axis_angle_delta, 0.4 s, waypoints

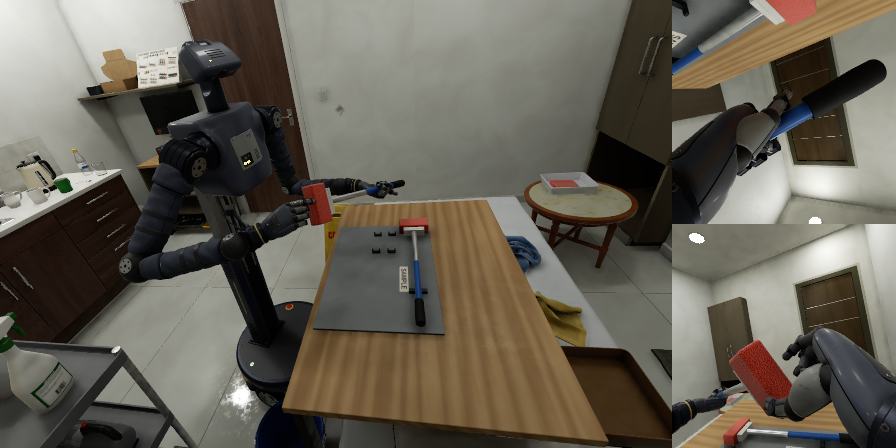R 410 -177 1171, 31 91 -29, 74 -4 67, 38, tips 15 10 124, 15 84 126, 6 44 75, -10 40 66, -22 39 60. L 576 227 1093, 78 24 58, -63 32 71, 0, tips 64 -97 78, 22 -39 61, 6 -39 53, -12 -37 47, -28 -40 61. Base. Camera 839 -858 1583, -38 77 -51, 92 36 -14

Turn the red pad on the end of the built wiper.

right position: 0.0 0.0 0.0; rotation: -0.30 -0.91 0.30 45.8; gripper: 3.8; thumb: 0.0 0.0 0.0; index: 0.0 0.0 0.0; middle: 0.0 0.0 0.0; ring: 0.0 0.0 0.0; little: 0.0 0.0 -0.1
left position: 0.1 0.0 0.0; rotation: -0.88 0.48 0.02 0.7; thumb: 0.0 0.1 0.1; index: 0.0 -0.2 -0.4; middle: -0.1 -0.5 0.0; ring: -0.1 -0.3 -0.1; little: 0.0 -0.2 -0.2
base: 0.0 0.0 0.0
